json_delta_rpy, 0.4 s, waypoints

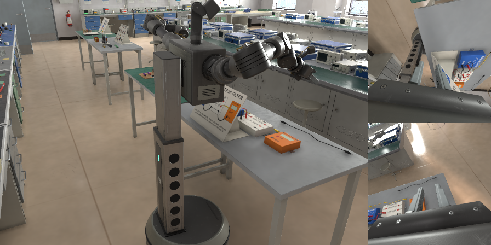R 414 -447 458, 81 8 -57, 6 -100 -6, 30. L 175 532 272, -11 -43 -90, 97 -26 1, 30. Base. Camera -551 -1448 838, 31 85 -42, 94 -35 -1

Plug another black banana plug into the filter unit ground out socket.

{"right": {"position": {"x": -0.2, "y": -0.1, "z": 0.1}, "rotation": {"roll": 0.0, "pitch": -0.1, "yaw": 0.0}}, "left": {"position": {"x": 0.1, "y": -0.1, "z": 0.1}}, "base": {"forward": 0.1, "left": 0.0, "turn_left": 14.6}}
